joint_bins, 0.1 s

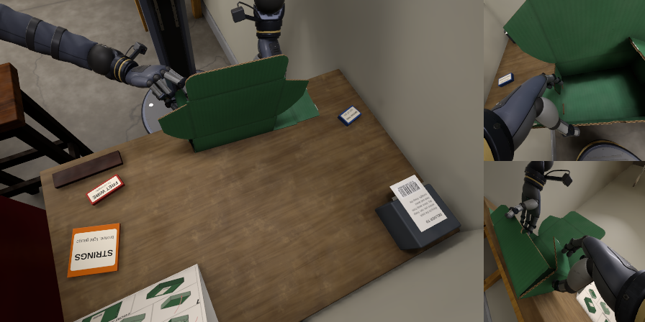R joints 17 48 -75 104 76 34 -54, 435 -75 89, 70 40 -59, 33 55 76, 64, tips 15 8 124, 23 87 125, 6 86 125, -10 40 66, -21 39 60. L joints -4 16 -19 116 9 -72 46, 438 127 58, -5 -36 -93, -96 -22 14, 96, tips 15 8 122, 22 -109 120, 3 -119 117, -12 -118 115, -28 -113 96. Torso joints 803. Base. Camera 844 -111 631, -35 19 -92, 39 92 5

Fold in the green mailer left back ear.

128 128 128 128 128 128 128 168 128 128 128 129 127 128 128 128 128 128 128 128 128 128 128 128 128 128 128 128 128 128 224 128 127 128 128 129 128 128 128 128 128 129 128 128 129 129 128 128 128 128
